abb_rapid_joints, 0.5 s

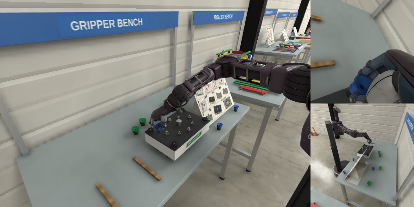R joints 84 74 -101 104 -129 49 -122, 510 -353 166, 0 -1 -100, 98 -18 0, 16, tips 13 24 104, 19 53 105, 5 53 104, -8 34 49, -18 34 44. Torso joints 747. Base. Camera 556 276 635, -5 -88 -47, -100 7 -3
MoveAbsJ [84.0,73.6,-101.3,104.0,-128.6,49.4,-122.0], vmax, fine, tool0;
g_MoveTo 15.9;
Set_thumb [12.7,24.3,103.6];
Set_index [19.4,52.6,105.1];
Set_middle [4.5,53.0,104.4];
Set_ring [-7.9,33.7,48.7];
Set_little [-17.8,33.5,43.7];
Set_torso [747.2];
Set_base [0.0,0.0,0.0];

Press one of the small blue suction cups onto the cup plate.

MoveAbsJ [84.2,91.7,-99.1,107.1,-121.9,47.2,-132.9], vmax, fine, tool0;
g_MoveTo 1.1;
Set_thumb [14.5,38.3,99.3];
Set_index [18.2,44.4,102.5];
Set_middle [4.4,47.3,102.0];
Set_ring [-8.9,35.1,47.5];
Set_little [-17.9,35.0,42.4];
Set_base [0.2,0.0,0.0];
